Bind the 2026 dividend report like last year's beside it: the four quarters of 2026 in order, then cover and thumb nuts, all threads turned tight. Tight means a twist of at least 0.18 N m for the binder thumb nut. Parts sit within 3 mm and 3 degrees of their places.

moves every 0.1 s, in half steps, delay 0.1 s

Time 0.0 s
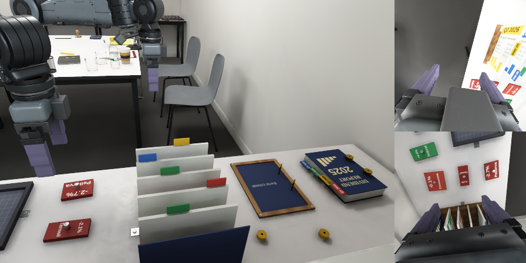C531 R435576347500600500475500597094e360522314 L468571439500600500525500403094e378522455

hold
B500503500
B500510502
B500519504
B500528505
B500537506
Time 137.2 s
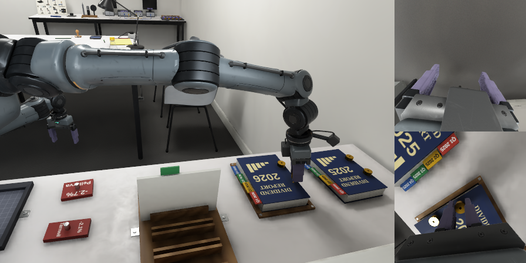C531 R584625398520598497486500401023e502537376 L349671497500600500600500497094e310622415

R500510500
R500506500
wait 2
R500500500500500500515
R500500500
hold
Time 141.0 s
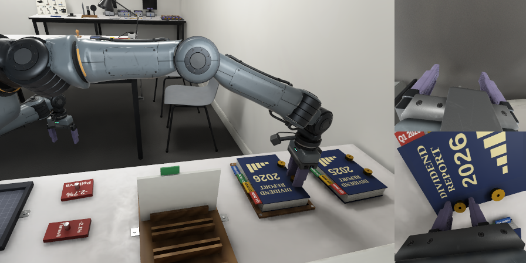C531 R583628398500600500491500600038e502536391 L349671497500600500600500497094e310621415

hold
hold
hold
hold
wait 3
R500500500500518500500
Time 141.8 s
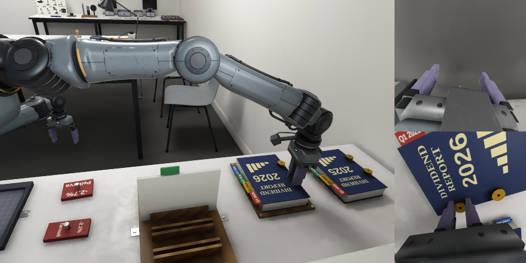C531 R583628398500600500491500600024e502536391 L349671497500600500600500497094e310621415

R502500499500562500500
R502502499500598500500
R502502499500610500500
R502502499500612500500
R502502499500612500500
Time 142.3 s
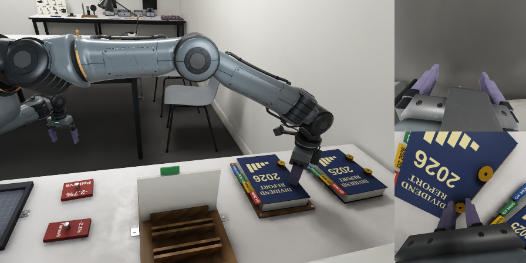C531 R583628398499600500570500572024e502534390 L349671497500600500600500497094e310621415

R502502499500612500500
R501502497500612500500
R501502497499612498500
R501502497500612500500
R501502497500612500500
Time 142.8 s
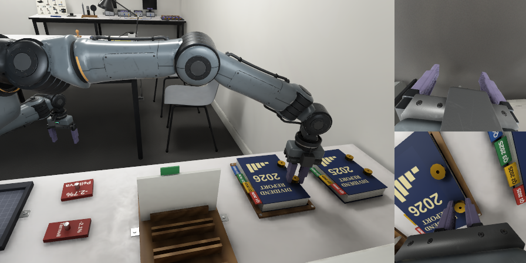C531 R583628398500600500596501472024e502536389 L349671497500600500600500497094e310621415

R501502497498612501500
R501502497498612501500
R499500498500610500500
R499500498499610498500
R499500498498612501500
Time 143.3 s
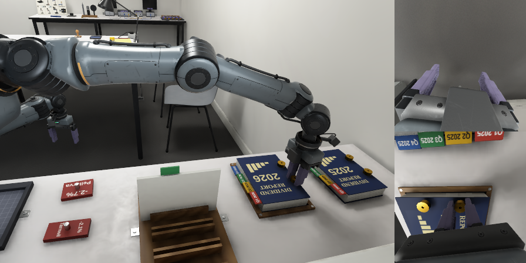C531 R583628398500600500521500402024e502540390 L349671497500600500600500497094e310621415

R499500498498612501500
R500500500500612500500
R500500500500612500500
R500500500500612500500
R500500500500610500500
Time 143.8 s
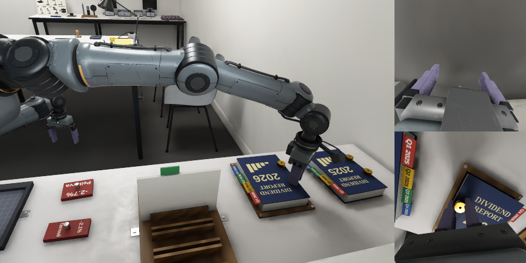C531 R583628398500600500423500436023e502542391 L349671497500600500600500497094e310621415

R500500500498610501500
R500500500498612501500e501498502
R500500500500612500500
R500500500500612500500
R500500500500612500500
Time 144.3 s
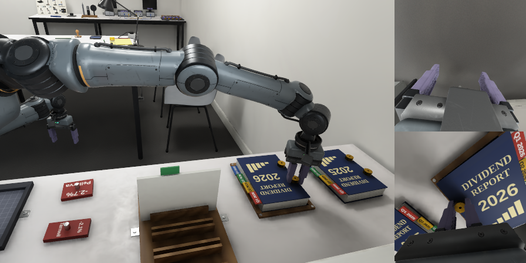C531 R583628398500600500408500538023e502543391 L349671497500600500600500497094e310622415

R501500502500612500500e502496499
R503500501500612500500
R503500501500612500500
R502500499500612500500
R502500499500594500500
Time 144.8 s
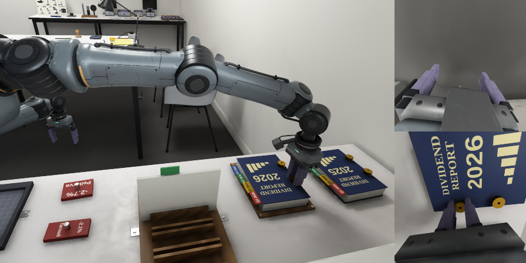C531 R583628398500600500490500600023e502543392 L349671497500600500600500497094e310621415

R502500499500550500500
hold
hold
R502500499500498500512
hold
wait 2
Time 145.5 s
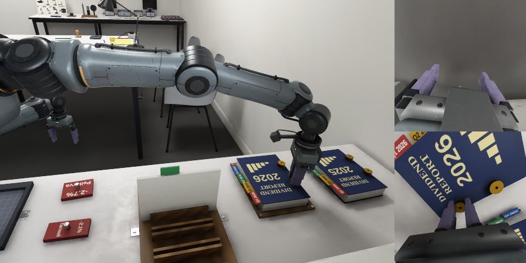C531 R583628398500600500512500599023e502544392 L349671497500600500600500497094e310621415

hold
hold
R500500500500496500500
R498500501500460500500
R498500501500414500500
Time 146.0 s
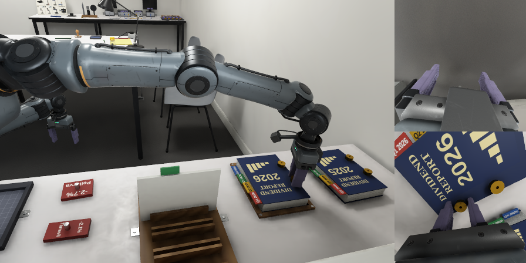C531 R583628398500600500499500600035e502543392 L349671497500600500600500497094e310621415

R501498502500390500500
R500500500500384500500
R500500500500384500500
R500500500500384500500e500482493
R500500500500386500500
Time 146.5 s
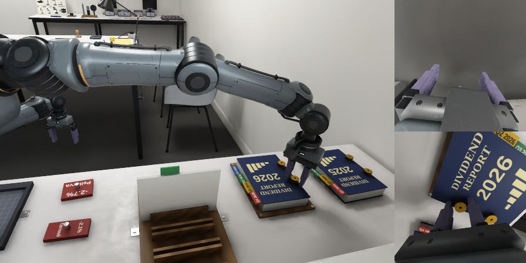C531 R583628398500600500411500545035e502540391 L349671497500600500600500497094e310621415

R500500500500386500500
R500500500500384500500
R501500502500384500500
R500500500500386500500
R500500500500386500500
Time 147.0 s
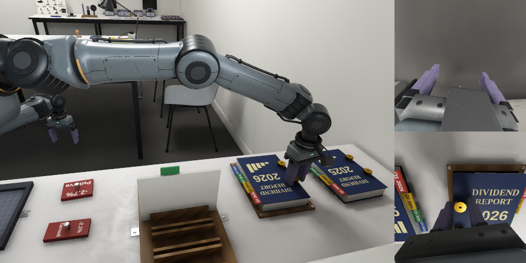C531 R583628398500600500421500439035e502536390 L349671497500600500600500497094e310621415

R500500500500386500500
R500500500500384500500
R502500499500384500500
R500500500501386502500
R500500500501386502500
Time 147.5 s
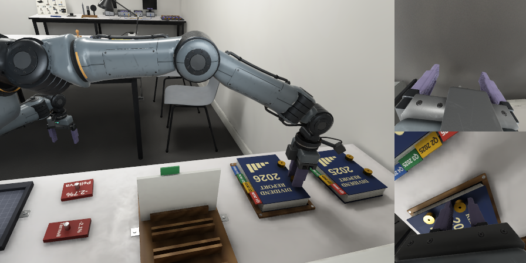C531 R583628398499600499520500402035e502534390 L349671497500600500600500497094e310621415

R501500502502386499500
R501500502502386499500
R501500502501386502500
R500500500501386502500
R499500498502386499500
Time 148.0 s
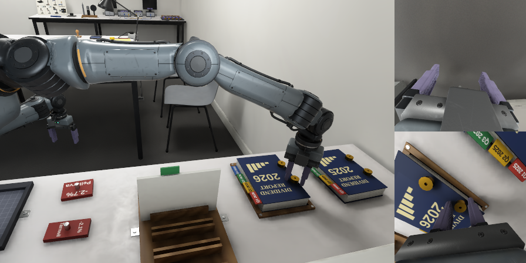C531 R583628398499600500597501475035e502539390 L349671497500600500600500497094e310621415

R500500500502386499500e503508498
R500500500501386502500e498500497
R501500502501386502500
R500500500500384500500e500502500
R499502498500384500500e499494503
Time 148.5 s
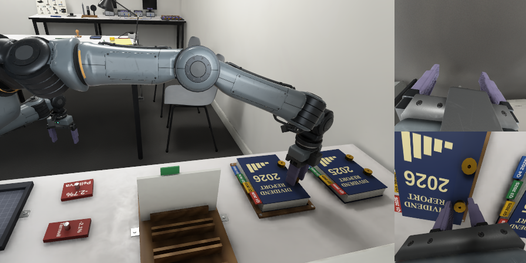C531 R583628397500600500565501576035e503541389 L349671497500600500600500497094e310621415

R499500503500384500500e499498503
R500500500500384500500
R502500499500388500500
R501500497500426500500
R500500500500472500500
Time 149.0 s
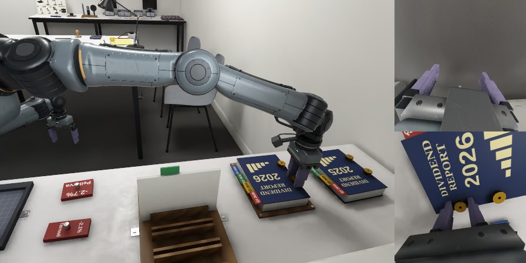C531 R584628398500600500473500596035e503543388 L349671497500600500600500497094e310621415

R498500501
hold
hold
R502500499500500500465
hold
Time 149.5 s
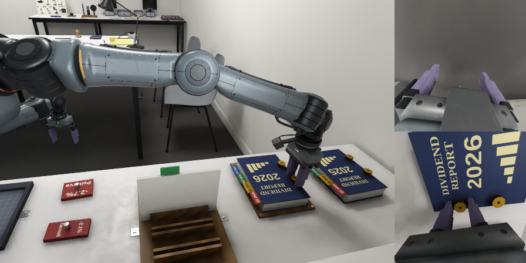C531 R583628398500600500470500596035e503543388 L349671497500600500600500497094e310621415

hold
hold
hold
hold
R500500500500504500500
R500500500500540500500
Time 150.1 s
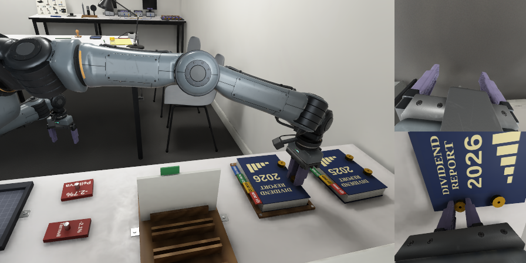C531 R583628398500600500471500596025e503543388 L349671497500600500600500497094e310621415

R500500500500588500500
R500500500500610500500
R500500500500614500500
R500500500500616500500
R500500500500616500500
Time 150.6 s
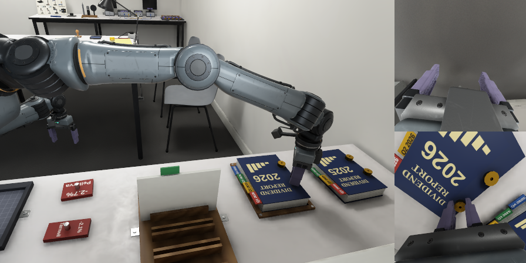C531 R583628398500600500556500583025e502538390 L349671497500600500600500497094e310621415

R500500500500614500500
R500500500500614500500
R500500500500614500500
R500500500500616500500
R500500500500616500500
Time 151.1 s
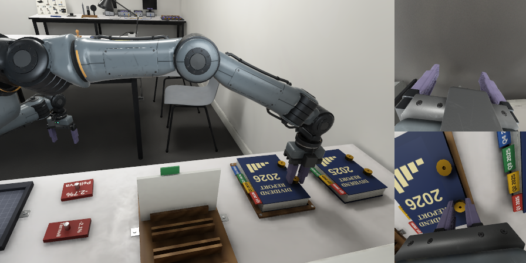C531 R583628398500600500599500486025e502534390 L349671497500600500600500497094e310621415

R500500500500614500500
R500500500500614500500
R500500500498616501500e502524503
R500500500498616501500
R500500500500614500500
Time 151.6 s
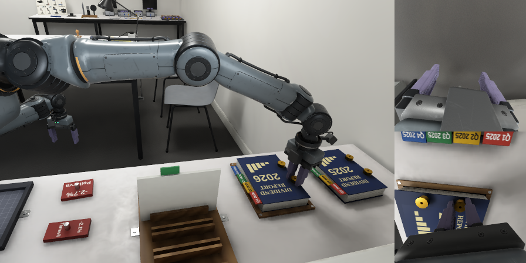C531 R583628398499600500530500405025e502538390 L349671497500600500600500497094e310621415

R500500500500614500500
R500500500500616500500
R500500500500616500500
R500500500498614501500
R500500500498614501500
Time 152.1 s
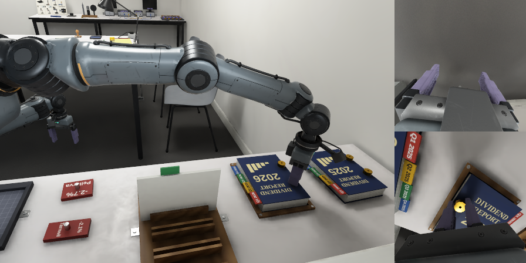C531 R583628398500600500428500431025e502541391 L349671497500600500600500497094e310621415

R500500500500616500500
R500500500500616500500
R500500500498614501500
R500500500498614501500
R500500500500616500500e501496497
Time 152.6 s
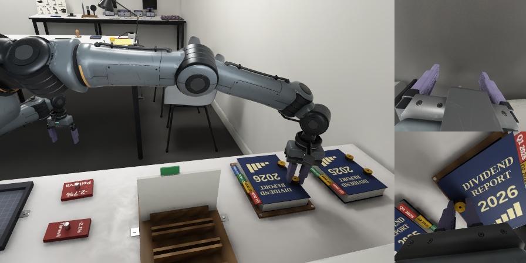C531 R583628398500600500406500534025e502543392 L349671497500600500600500497094e310621415

R500500500500616500500
R500500500500616500500
R500500500500616500500
R500498500500614500500
R500498500500576500500
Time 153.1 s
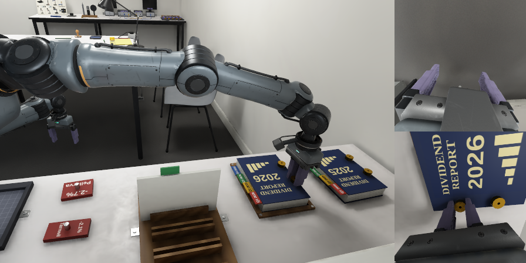C531 R583628398500600500489500599025e502544392 L349671497500600500600500497094e310622415

R500498500500528500500
hold
hold
R500498500500500500510
hold
hold
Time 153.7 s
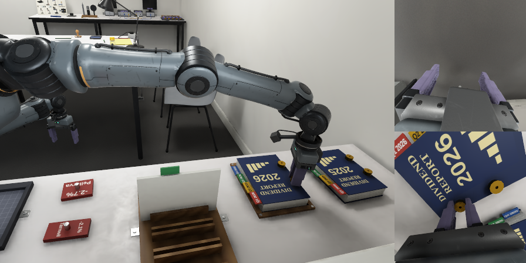C531 R583628398500600500512500599025e502544392 L349671497500600500600500497094e310622415

hold
hold
hold
R500502500500482500500
R500502500500436500500
R500500500500398500500
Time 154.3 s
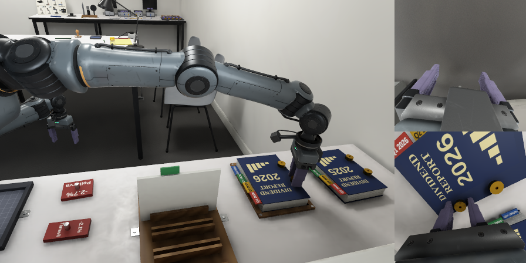C531 R583628398500600500499500600035e502543391 L349671497500600500600500497094e310621415

R500498500500386500500
R500500500500384500500
R500500500500384500500
R500500500500386500500e499482494
R500500500500386500500
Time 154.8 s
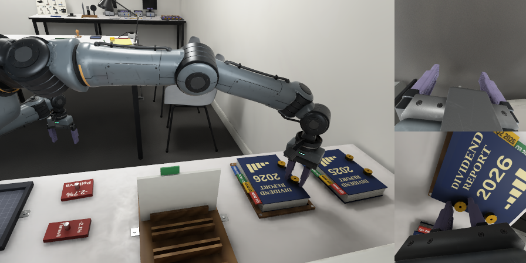C531 R583628398500600500411500545035e502540390 L349671497500600500600500497094e310621415

R500500500500384500500
R500500500500384500500
R500500500500386500500
R500500500500386500500
R500500500500384500500
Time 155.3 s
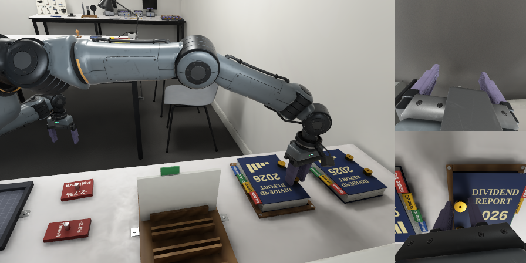C531 R583628398499600500420499439035e502536390 L349671497500600500600500497094e310621415

R500500500502386499500
R500500500502386499500
R501500502500384500500
R500500500500386500500
R500500500501386502500
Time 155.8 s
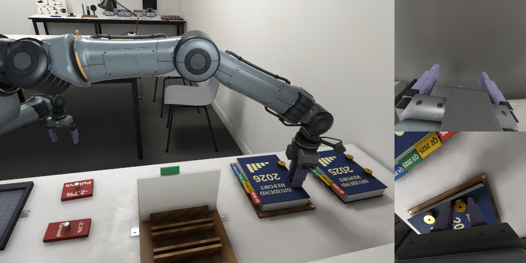C531 R583628398500600499520499402035e502534390 L349671497500600500600500497094e310621415

R500500500501384502500
R500500500500384500500
R501500502502386499500
R501502502503386501500
R499502498501386502500e503516493
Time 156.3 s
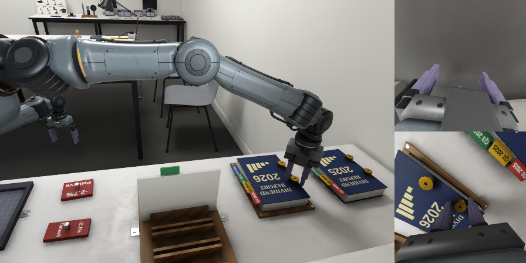C531 R583628398500600500597500475035e502540390 L349671497500600500600500497094e310621415

R499500498500386500500e503502501
R501498502500384500500e501500502
R501500502500384500500e500502500
R500500500501386502500e498500497
R499500498501386502500e501500497
